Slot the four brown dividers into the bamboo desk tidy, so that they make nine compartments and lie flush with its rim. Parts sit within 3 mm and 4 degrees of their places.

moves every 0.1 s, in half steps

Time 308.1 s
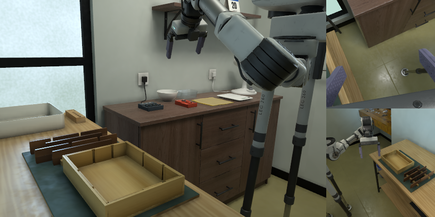C514 R517507486489582556591485539110e555508385

hold
B505499500
B518496500
B533492500
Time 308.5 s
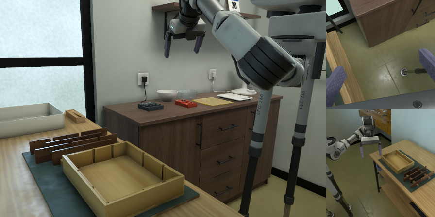C514 R513506485489582556591486539110e553508384

B543489500
B543489500
B533492500
B516496500
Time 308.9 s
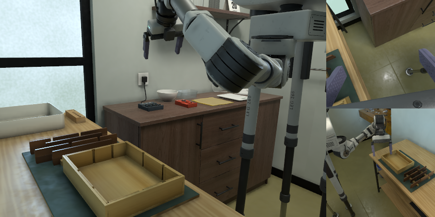C514 R496507480490582556591485539110e536508379

hold
hold
hold
hold
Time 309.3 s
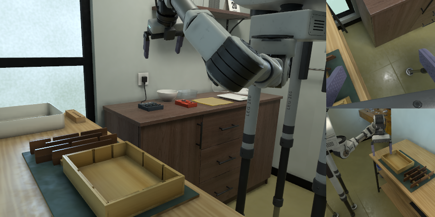C514 R497507480489582556591485539110e536508379

hold
hold
R494504499500504502460
R482514497497508504460
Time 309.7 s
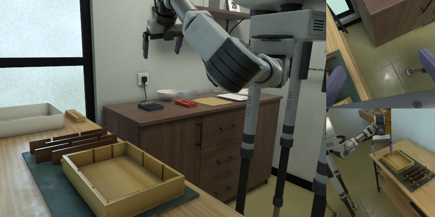C514 R496507480490582556592486537110e535508379

R456532494495520507460
R431550490492534513500
R409566486489546516460
R397576484486552520460
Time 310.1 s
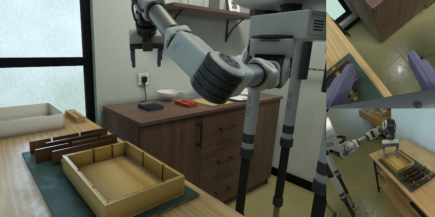C514 R481518477497585553599496512072e529515383

R391582483482554521460
R390584481480552521462
R388582478477552518500
R388582478475552518500
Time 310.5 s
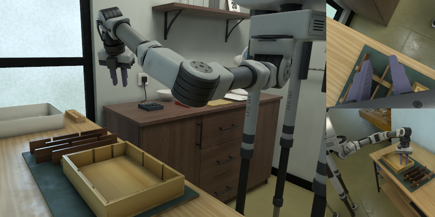C514 R461534474503590543597507478026e518520393

R386582478473552518500
R386582478471550517500
R386582476467550516500
R386580476467548516500
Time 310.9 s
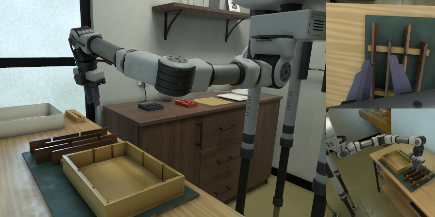C514 R434553468505598518578508438026e507517408

R396570478469542515500
R412558483472536511500
R439536487478524508500
R467518492489512506500
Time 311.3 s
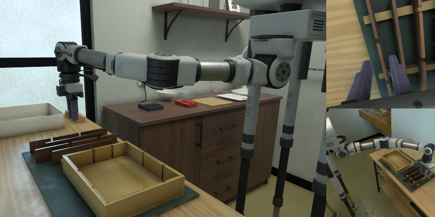C514 R419564465501600501562500421026e499515425

R487506496
hold
hold
hold
R498510500
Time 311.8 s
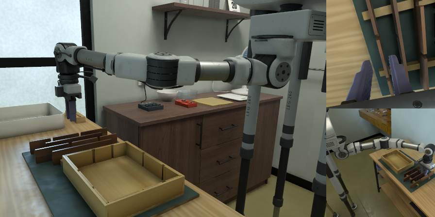C514 R418564464500600500561500421026e499515426

R496526497
R496542497
R496552497
R498558498
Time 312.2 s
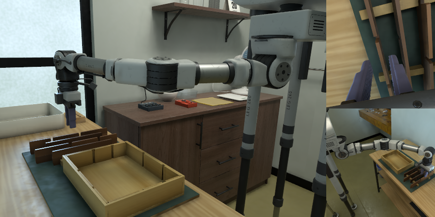C514 R417572464500600500561500421026e499519426

R498558500
R498548500
R500540500498498500474
R500526500
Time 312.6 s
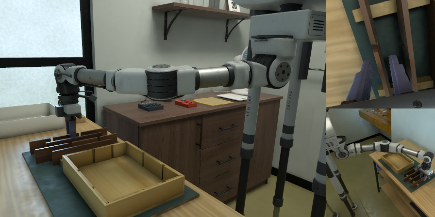C514 R417583464500600500562499421026e499524427

R500516500500500500500
R500506500
hold
hold
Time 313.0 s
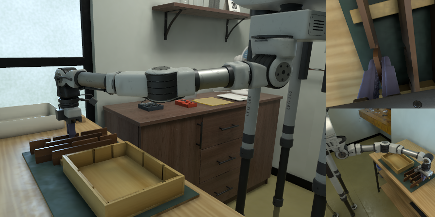C514 R417585464500600500562500421006e499525427

hold
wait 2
R500492500
R500482500
R500458500
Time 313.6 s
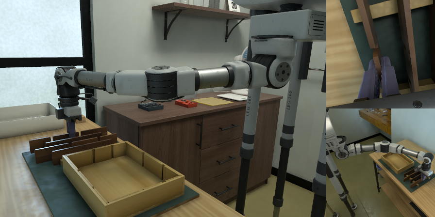C514 R417583464500600500562499421005e499524427

R500434500
R503416496500498500500e498468498
R508416491500494500500e502466488
R524432470500478500500e515474458
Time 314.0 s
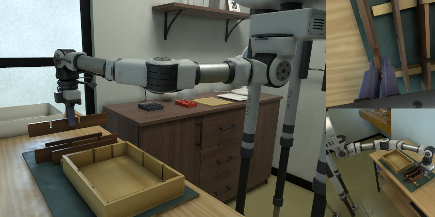C514 R418567463500600500563500422005e499517425

R542454444500462500500
R563474416500444500500
R579490398500430500500
R587498387502424498500
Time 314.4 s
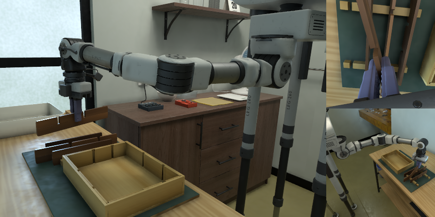C514 R430561447499600499587500451005e508517406

R587500385502422498500
R587502387500422498500e593492399
R589502388500422498500e599486408
R589504386500420498500
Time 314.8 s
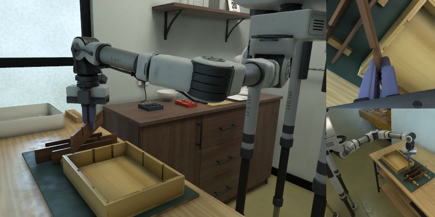C514 R449561424500600499600500505005e528516384

R587508387502422500500
R578514400502430500500
R565514416500442500500
R544510445500460498500
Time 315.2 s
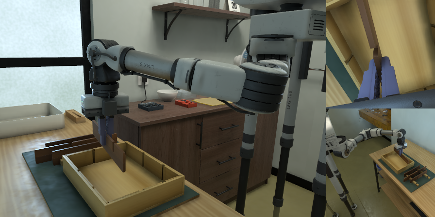C514 R465563403499600500584501554005e549518372

R524506470500480498500
R508504489500492500500
hold
hold
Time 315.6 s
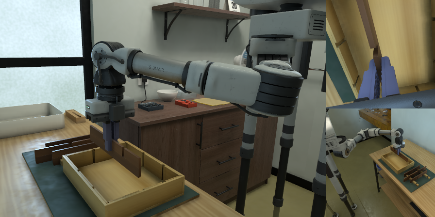C514 R468564399499600500579500562005e553519370

hold
R502510500
R504522501500500498500
R506528503
R504528503
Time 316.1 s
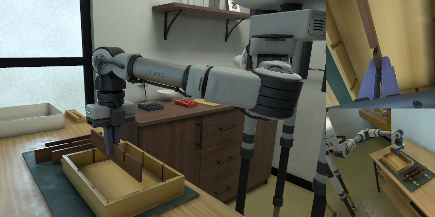C514 R469568399500600500579500562005e553521370

R502524500
R500520500
R500518500
R500520500
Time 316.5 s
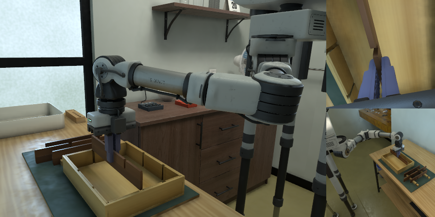C514 R469573399500600500579500562005e553523370

R500524500
R500530500
R500534500e502526502
R500536500e502524502
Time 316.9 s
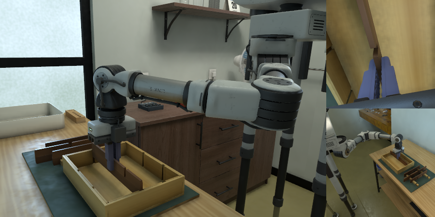C514 R469579399500600500579500562005e554527370

R500530500e500516502
R500522500
R500512500
hold
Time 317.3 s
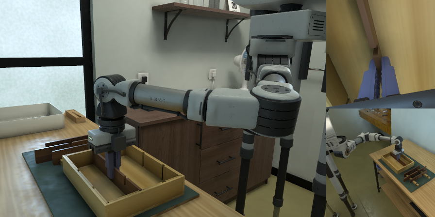C514 R469584399500600500579500562005e554529370

hold
R500502500500500500521
hold
hold
hold
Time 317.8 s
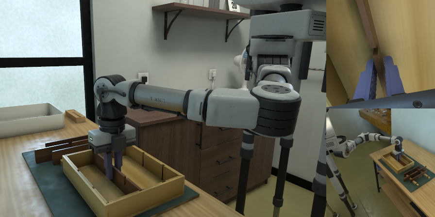C514 R469584399500600500579500562021e554529370

hold
hold
R500496500
R500490500
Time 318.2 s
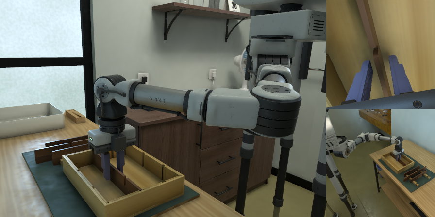C514 R469584399500600500579500562026e554529370

R500470500
R500444500
R497428504500498500500
R494422509500492500500
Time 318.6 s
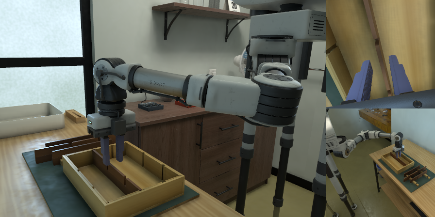C514 R469572400500600500578500563026e553524370

R484434522500480500500
R466456541500462500500
R451480560500444500500
R443494573500432498500e429498536
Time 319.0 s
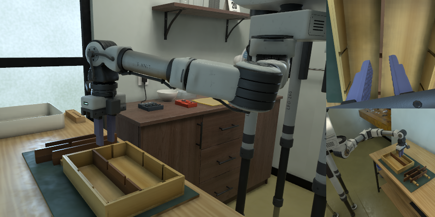C514 R461563409500600500555500584026e545518373

R440500579500428500500e421502545
R440502579500426500500
R440500579500426500500
R437502580500426500500
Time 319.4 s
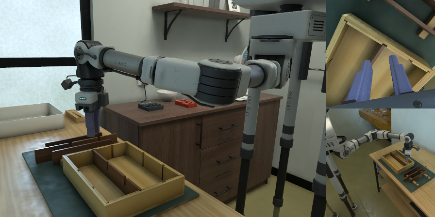C514 R448563426501600500504500600026e528518384

R437502580500426502500
R438504578500426502500
R443504573500430502500
R448506566500438500500
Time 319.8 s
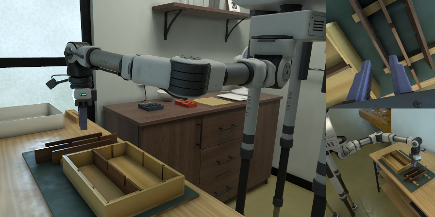C514 R437564440501600500459501591026e514516398

R461506550500452500500
R476504530500472502500
R490502512500488502500
hold
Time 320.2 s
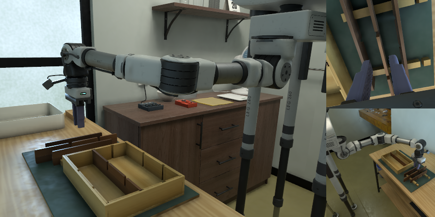C514 R431565448500600500438501579026e509516405

hold
R500500500500500500500
hold
R500506500
R500518498
R500534498
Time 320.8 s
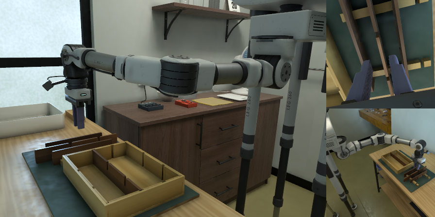C514 R431567447500600499438501579026e509517405

R498546500
R498554500
R500558500
R500554500
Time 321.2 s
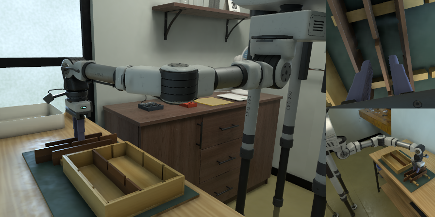C514 R430577447501600499438501579026e509522405

R500544502
R500532500500500500474
R500520500e499520504
R500510500e500512502
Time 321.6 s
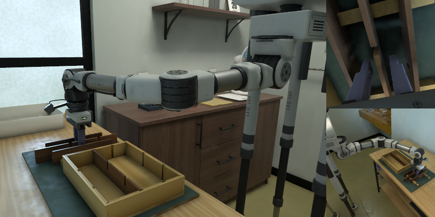C514 R430585447501600499438501579026e509526405

R500504500
hold
hold
hold
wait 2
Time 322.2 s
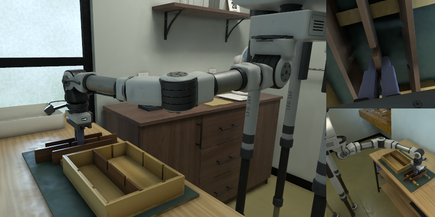C514 R430585447501600500438501579005e509527405

R500492500
R500482500
R500458500
R500434500
